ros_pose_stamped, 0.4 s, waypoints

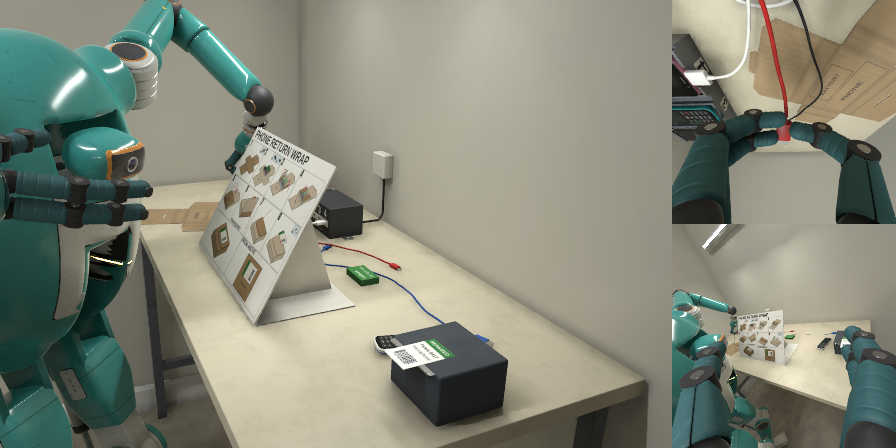R 364 -309 361, 26 96 -9, 92 -28 -27, 126, tips 0 -75 146, 12 74 147, -12 74 147. L 89 621 104, -30 34 -89, -78 -62 3, 6, tips 0 14 129, 12 -6 130, -12 -13 131. Base. Camera 753 -762 497, -28 90 -32, 95 30 1
right_pose: {position: {x: 0.3637, y: -0.3087, z: 0.3611}, orientation: {x: -0.643, y: -0.363, z: -0.474, w: 0.479}}
right_gripper: {position: 0.1261}
right_thumb: {thumb_x: 0.0000, thumb_y: -0.0749, thumb_z: 0.1456}
right_index: {index_x: 0.0115, index_y: 0.0736, index_z: 0.1467}
right_middle: {middle_x: -0.0115, middle_y: 0.0736, middle_z: 0.1467}
left_pose: {position: {x: 0.0891, y: 0.6206, z: 0.1039}, orientation: {x: -0.873, y: 0.427, z: 0.217, w: 0.087}}
left_gripper: {position: 0.0064}
left_thumb: {thumb_x: 0.0000, thumb_y: 0.0140, thumb_z: 0.1293}
left_index: {index_x: 0.0115, index_y: -0.0061, index_z: 0.1295}
left_middle: {middle_x: -0.0115, middle_y: -0.0127, middle_z: 0.1315}
base: {forward: 0.0000, left: 0.0000, turn_left: 0.000}

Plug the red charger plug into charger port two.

right_pose: {position: {x: 0.3641, y: -0.3088, z: 0.3605}, orientation: {x: -0.644, y: -0.363, z: -0.474, w: 0.479}}
left_pose: {position: {x: 0.1293, y: 0.6116, z: 0.1004}, orientation: {x: -0.722, y: 0.673, z: 0.132, w: 0.089}}
left_gripper: {position: 0.0000}
left_thumb: {thumb_x: 0.0000, thumb_y: 0.0074, thumb_z: 0.1254}
left_index: {index_x: 0.0115, index_y: -0.0025, index_z: 0.1273}
left_middle: {middle_x: -0.0115, middle_y: -0.0059, middle_z: 0.1278}
base: {forward: -0.0001, left: 0.0001, turn_left: 0.000}
